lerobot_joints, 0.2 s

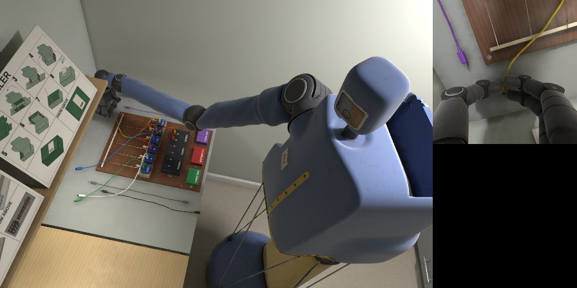R joints 36 21 26 49 -13 -89 -78, 851 -715 23, 0 0 -100, 53 85 0, 1, tips 0 -14 160, 15 6 158, -15 14 161. Torso joints 934. Base. Camera 511 478 1557, -13 -54 -83, -99 5 12
{"j1.pos": 35.7, "j2.pos": 20.8, "j3.pos": 25.8, "j4.pos": 48.7, "j5.pos": -13.2, "j6.pos": -88.8, "j7.pos": -77.5, "grip.pos": 1, "thumb_x.pos": 0.0, "thumb_y.pos": -13.8, "thumb_z.pos": 159.8, "index_x.pos": 15.2, "index_y.pos": 5.9, "index_z.pos": 157.8, "middle_x.pos": -15.2, "middle_y.pos": 13.7, "middle_z.pos": 160.6, "t1.pos": 934.2, "forward.pos": 0.0, "left.pos": 0.0, "turn_left.pos": 0.0}

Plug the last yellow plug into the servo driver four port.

{"j1.pos": 35.8, "j2.pos": 21.0, "j3.pos": 25.5, "j4.pos": 47.6, "j5.pos": -13.1, "j6.pos": -87.8, "j7.pos": -77.5, "grip.pos": 0, "thumb_x.pos": 0.0, "thumb_y.pos": -7.9, "thumb_z.pos": 156.4, "index_x.pos": 15.2, "index_y.pos": 5.7, "index_z.pos": 157.9, "middle_x.pos": -15.2, "middle_y.pos": 5.3, "middle_z.pos": 156.2, "t1.pos": 934.2, "forward.pos": -0.1, "left.pos": 0.0, "turn_left.pos": 0.0}
